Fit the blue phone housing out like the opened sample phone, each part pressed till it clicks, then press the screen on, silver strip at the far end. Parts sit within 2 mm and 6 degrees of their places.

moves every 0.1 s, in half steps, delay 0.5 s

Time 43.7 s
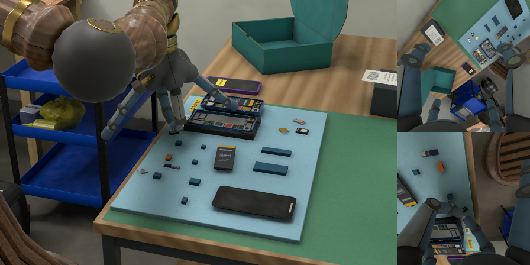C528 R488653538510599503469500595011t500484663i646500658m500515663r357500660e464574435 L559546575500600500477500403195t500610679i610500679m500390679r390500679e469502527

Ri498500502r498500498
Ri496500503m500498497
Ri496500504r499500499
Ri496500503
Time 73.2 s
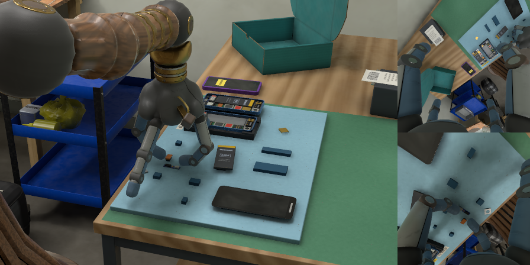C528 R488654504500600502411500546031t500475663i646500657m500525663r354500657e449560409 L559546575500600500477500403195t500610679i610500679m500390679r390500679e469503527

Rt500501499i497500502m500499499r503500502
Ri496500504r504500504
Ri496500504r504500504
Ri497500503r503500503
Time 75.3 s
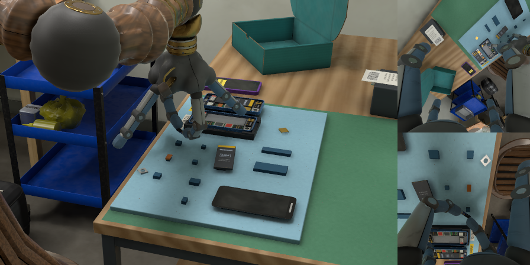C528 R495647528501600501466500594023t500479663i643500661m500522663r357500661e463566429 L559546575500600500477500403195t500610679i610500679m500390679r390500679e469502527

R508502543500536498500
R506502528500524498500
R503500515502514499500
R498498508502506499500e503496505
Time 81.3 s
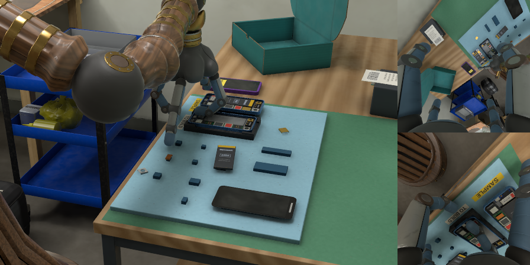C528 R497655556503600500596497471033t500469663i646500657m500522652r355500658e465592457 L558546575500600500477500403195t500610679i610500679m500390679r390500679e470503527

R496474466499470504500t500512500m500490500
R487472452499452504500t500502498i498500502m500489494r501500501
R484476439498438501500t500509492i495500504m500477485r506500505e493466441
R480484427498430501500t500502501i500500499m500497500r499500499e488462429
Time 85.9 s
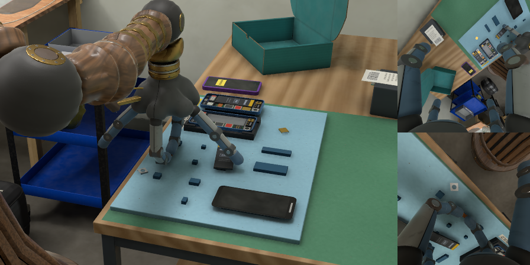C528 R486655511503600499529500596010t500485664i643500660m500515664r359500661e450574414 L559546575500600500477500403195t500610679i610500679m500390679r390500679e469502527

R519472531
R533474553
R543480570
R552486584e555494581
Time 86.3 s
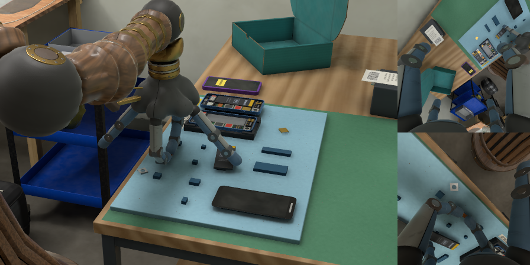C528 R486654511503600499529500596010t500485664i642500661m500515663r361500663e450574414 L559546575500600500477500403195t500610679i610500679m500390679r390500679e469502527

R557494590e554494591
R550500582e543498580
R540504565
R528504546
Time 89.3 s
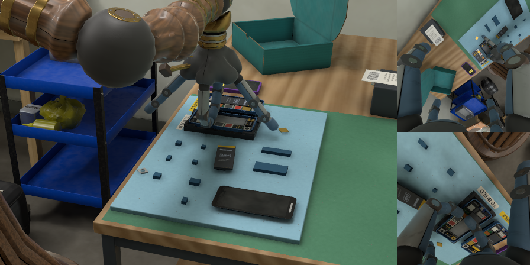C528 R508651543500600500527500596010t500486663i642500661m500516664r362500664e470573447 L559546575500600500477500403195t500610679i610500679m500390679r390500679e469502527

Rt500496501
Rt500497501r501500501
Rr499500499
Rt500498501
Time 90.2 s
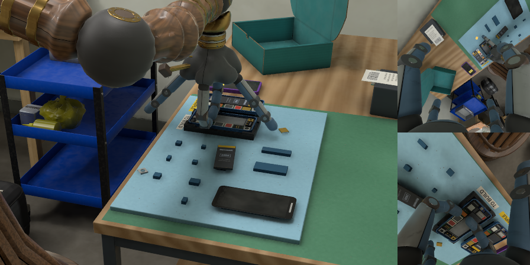C528 R508651543500600500527500596019t500481663i642500661m500519664r361500664e470573447 L559546576500600500477500403195t500610679i610500679m500390679r390500679e469502527

R496492491t500499499i504500496r494500495
R492496482t500502499
R491498477t500503499i505500496r498500498e492496480
R491500477
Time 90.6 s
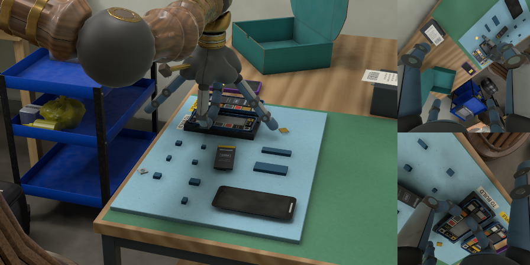C528 R508651543500600500527500596024t500477664i641500662m500521664r360500663e470572447 L559546576500600500477500403195t500610679i610500679m500390679r390500679e469502527

R493506488
R497514497t500497500m500503500
R500520502t500496500m500504500
R499524504t500497500m500503500
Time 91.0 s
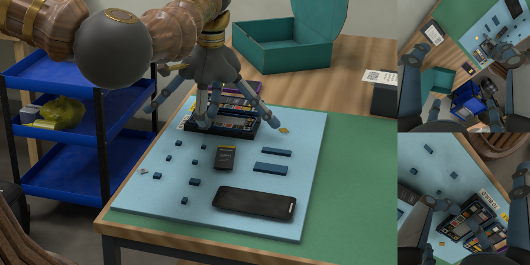C528 R507650540501600500527500596026t500477663i641500662m500522663r355500659e469572443 L559546576500600500477500403195t500610679i610500679m500390679r390500679e469502527

R499528504t500497500m500507503
R500530502m500510506
R498526500t500498500m500513510
R497522497m500516514
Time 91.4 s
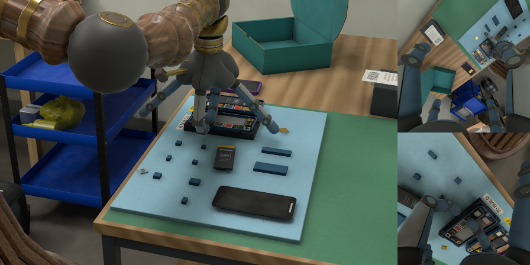C528 R507653538500600500527500596027t500476663i646500658m500522660r354500658e468573442 L559546575500600500477500403195t500610679i610500679m500390679r390500679e469502527

Rm500518516
Rm499520518
Rm499522519
R496518499m499524521
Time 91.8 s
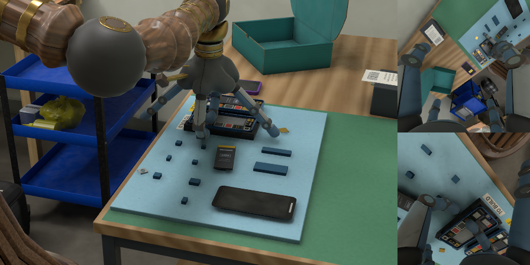C528 R507655539501600501527498596026t500473663i646500658m500518652r354500658e467575443 L558546576500600500477500403195t500610679i610500679m500390679r390500679e469502527

R496504499m499527522
R500488500495504503500t500504500m500516516e510486511
R514478503495512503500t500505500m500504508
R531474507498524501500t500505500m500497502
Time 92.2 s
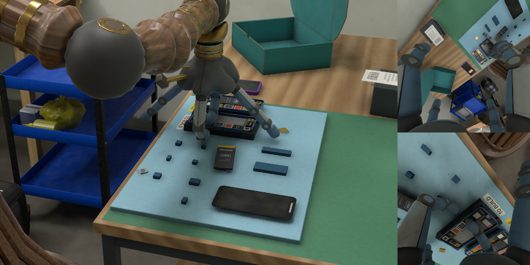C528 R507655539501600502527498596027t500472663i646500658m500519652r354500658e467575442 L558546575500600500477500403195t500610679i610500679m500390679r390500679e470502527

R550476508498540501500t500505500m498492498
R566480507498554500500t500502499m499492495
R578488508498564500500t500508495i496500503m500486490r505500504e517492543
R585492506500570500500t500502499i499500500m500496498r501500500e517494549
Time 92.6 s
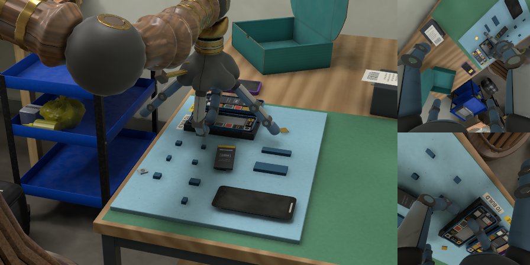C528 R508651538500600501531499595033t500475663i646500658m502528665r354500658e468573442 L559547575500600500477500403195t500610679i610500679m500390679r390500679e470503527

R589494507500572498500t500505497i496500503m500492496r504500503e516498553
R585498506499570498500t500498503i503500498m500505505r497500497e515500557
R574498507499560498500e512498554
R558498506501548496500e512496546
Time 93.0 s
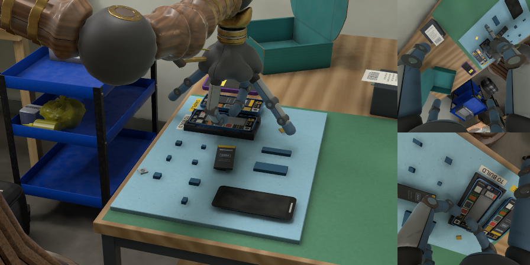C528 R523647540499600500566501576018t500480662i645500658m500518661r355500658e471571450 L559546576500600500477500403195t500610679i610500679m500390679r390500679e469502527

R540498503501534496500r498500499
R524498502501522496500
R515498499500512498500
R506500499500506498500
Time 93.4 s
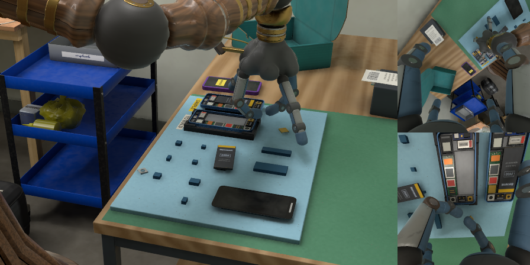C528 R542647541498600500595502532015t500482662i646500658m500516661r356500659e475570462 L559546576500600500477500403195t500610679i610500679m500390679r390500679e469502527

hold
hold
hold
R498512501
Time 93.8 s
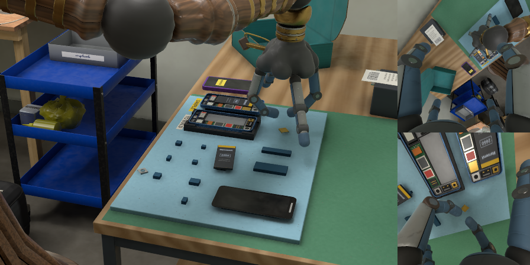C528 R549647542499600500599501513018t500481663i645500658m500519663r353500657e476570467 L559546576500600500477500403195t500610679i610500679m500390679r390500679e469502527

R500526502
R498532501
R498530500
R498522500
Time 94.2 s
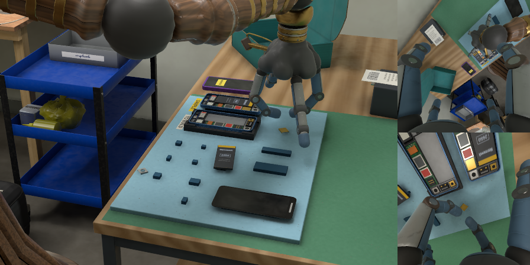C528 R549647542500600500599500512018t500481663i645500658m500519663r354500657e476570467 L559546576500600500477500403195t500610679i610500679m500390679r390500679e469502527

R498514500t500503500m500497500
Rt500505500m500495500
R498500500m500495500
Rt500505500m500495500
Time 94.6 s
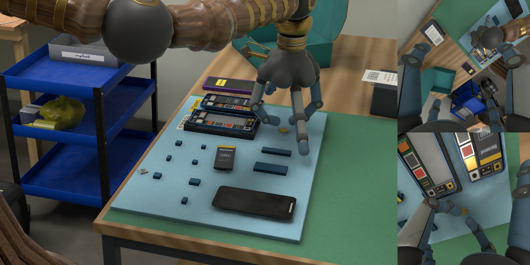C528 R549654542500600500599500512018t500481663i645500658m500519663r354500657e475573468 L559546576500600500477500403195t500610679i610500679m500390679r390500679e469502527

Rt500501500m500499499
Rt500501499i499500500m500498498r501500501
Ri499500501r502500502
Ri499500501r503500502
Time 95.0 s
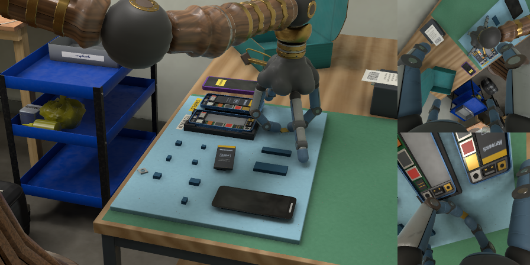C528 R549656542500600500599500512010t500485663i645500658m500515663r354500657e475575469 L559546576500600500477500403195t500610679i610500679m500390679r390500679e469502527

Ri501500499
hold
Rr502500502
Ri499500501
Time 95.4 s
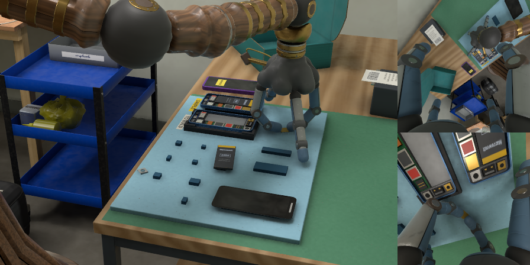C528 R549656542500600500599500512010t500485663i642500661m500515663r355500658e475575469 L559546576500600500477500403195t500610679i610500679m500390679r390500679e469502527

R496492499i497500502
R494484499498498500500
R486470499500488500500i499500500
R474462498500474500500i499500500e503480480
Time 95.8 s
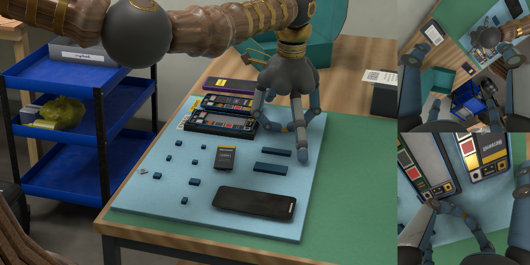C528 R549656542500600500599500512010t500485663i643500660m500515663r357500660e475575469 L559546576500600500477500403195t500610679i610500679m500390679r390500679e469502527

R458468494500456500500e500482467
R444478493500438500500e493494459
R432486490500426502500e490498456
R428494491500422502500e489498458
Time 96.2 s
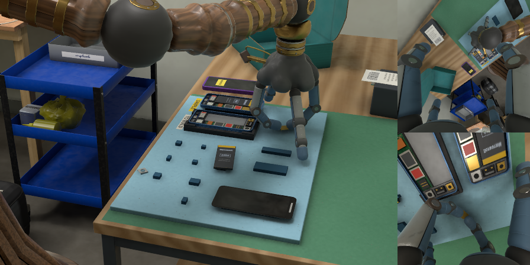C528 R548652542500600500599500516010t500485663i640500662m500515663r359500662e475573467 L559546576500600500477500403195t500610679i610500679m500390679r390500679e469502527

R436502493500430502500e490500465
R446504493500444502500e492502473
R460506497500460502500e494504484
R474504498500474502500e497502493
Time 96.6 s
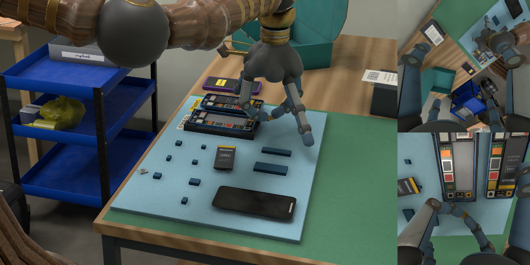C528 R537647541501600500582499558010t500485663i639500663m500515663r359500662e474570457 L559546576500600500477500403195t500610679i610500679m500390679r390500679e469502527

R486502499500484502500
R492500500500492502500
hold
hold
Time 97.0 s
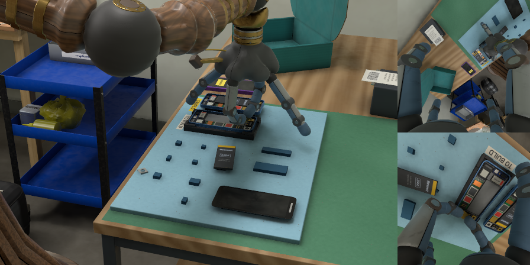C528 R525648539501600500549499587010t500485663i639500663m500515663r359500662e471570450 L559546575500600500477500403195t500610679i610500679m500390679r390500679e469502527

hold
hold
hold
R498500500501490502500
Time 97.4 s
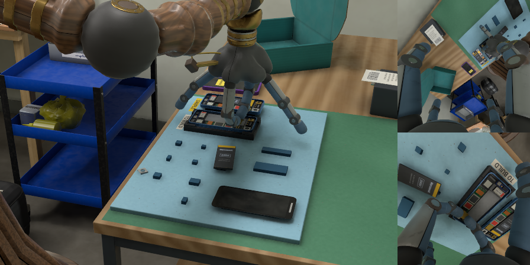C528 R523648539500600500542500591010t500485663i639500663m500515663r359500662e471570449 L559546576500600500477500403195t500610679i610500679m500390679r390500679e469502527

R498502500501480504500
R499504498499480506500
R498506500499484504500
R498506501
R498506501500498500500
R498506500
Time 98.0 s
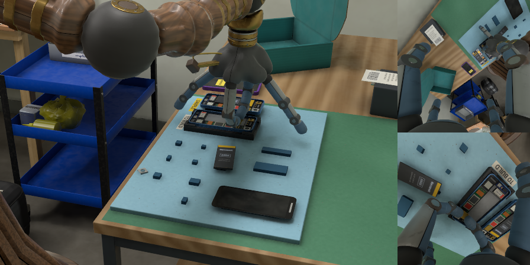C528 R523649539498600500535500594010t500485663i639500663m500515663r359500662e471570449 L559546575500600500477500403195t500610679i610500679m500390679r390500679e469502527

Ri501500500m500499500
R498500500500500500500t500501500
Rt500499500i499500500m500501500
Rt500498500
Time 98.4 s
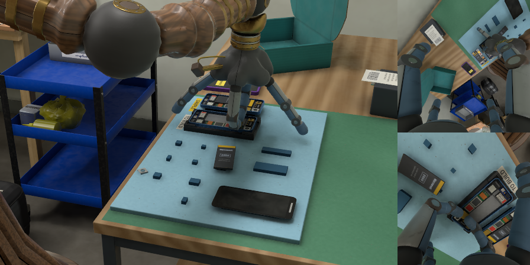C528 R523650539496600500528501596010t500485663i639500663m500515663r359500662e472571450 L559546576500600500477500403195t500610679i610500679m500390679r390500679e469502527

Rt500497500i499500500m500503500
Rt500497500i503500498m500503500r498500498
Ri505500497r497500497
Ri506500496r496500496
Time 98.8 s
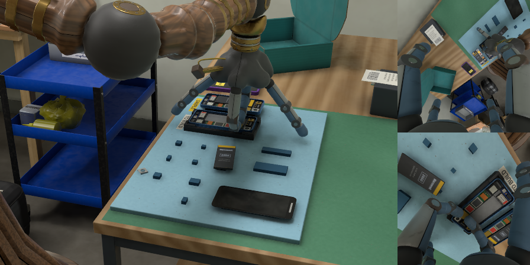C528 R523651539496600500528501596010t500485663i640500662m500515664r359500662e471571450 L559546575500600500477500403195t500610679i610500679m500390679r390500679e469502527

Rr496500497
hold
Ri501500499
hold
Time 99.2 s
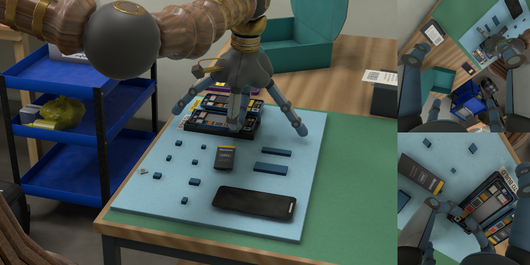C528 R523651539496600500528501596016t500482663i641500661m500518663r358500661e471571450 L559546576500600500477500403195t500610679i610500679m500390679r390500679e469502527

hold
R498494501t500496500m500504500
R498492500
R496494491500500498500
R492496482501500496500
R491498479499500494500
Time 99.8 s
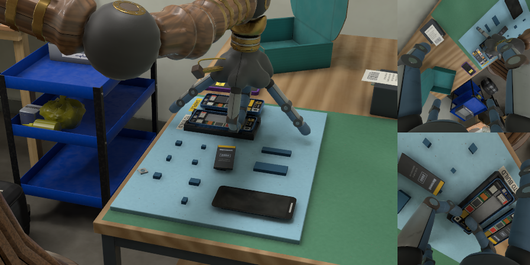C528 R523651539496600500528501596017t500482663i645500658m500518663r354500658e471571450 L559546576500600500477500403195t500610679i610500679m500390679r390500679e469502527

R492500480499500494500e493496478
R495506488
R497512495t500498499m500502499
R498518501t500496499m500504499
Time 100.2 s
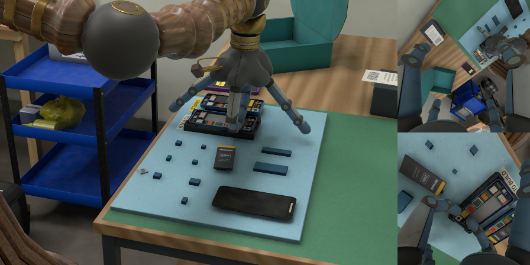C528 R523650537497600500528501596024t500478663i646500658m500522663r354500658e471571449 L559546576500600500477500403195t500610679i610500679m500390679r390500679e469502527

R499524504t500498500m500502500
R499530504t500496500m500507502
R498530501m500510506
R499528498m500513510
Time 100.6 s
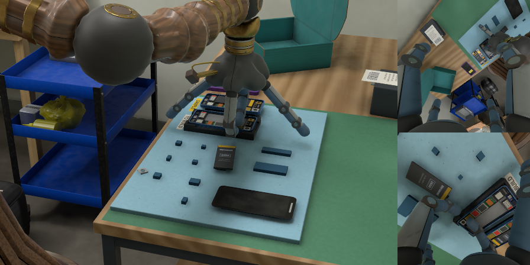C528 R522651534500600500528500596025t500478663i646500658m500522663r354500658e469571444 L559546575500600500477500403195t500610679i610500679m500390679r390500679e469502527

Rm500516514
Rm500518516
R497520497m500520517
R497518497m499522519
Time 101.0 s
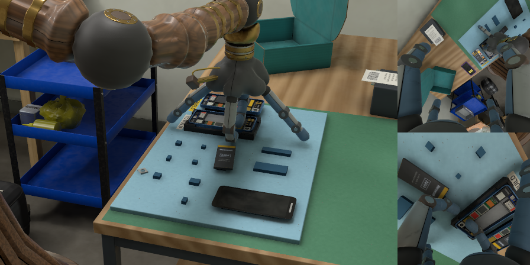C528 R522655535500600501528499596026t500473663i646500658m500518653r354500658e469573445 L558546576500600500477500403195t500610679i610500679m500390679r390500679e469502527

R496504499m499524520
R494488499496498501500t500503500m499517516
R483478492496494501500t500505500m499504508e502482492
R471472483498488501500m500498502e497480479
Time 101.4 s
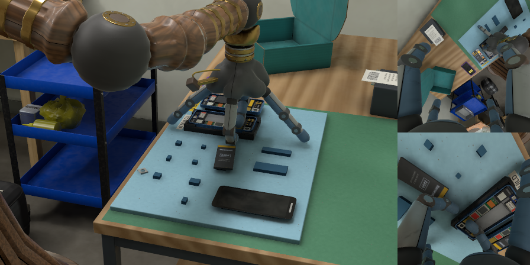C528 R522655535501600501528498596027t500472663i646500658m501519652r354500658e469574445 L558546575500600500477500403195t500610679i610500679m500390679r390500679e470503528

R452474470498478500500t500505500m501492498e485484457
R434480456498472500500t500505500m500492498e475488441
R423486445498466500500m500494499e465492430
R418492437500462500500t500502499m500496498e458496426
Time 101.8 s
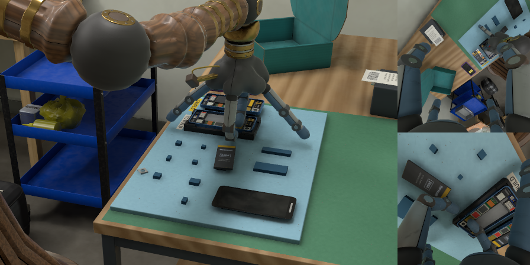C528 R521651533501600501526499597035t500475663i646500658m499529665r354500658e469571443 L559547575500600500477500403195t500610679i610500679m500390679r390500679e469503527

R416496437500462502500t500507496i495500505m500489493r503500503e454494425
R414500437500462502500t500501499i500500501m500498498r500500499e451492429
R414500438500462502500t500504497i495500504m500493496r503500502e447488428
R416498439500462502500t500497503i502500498m500504504r497500498
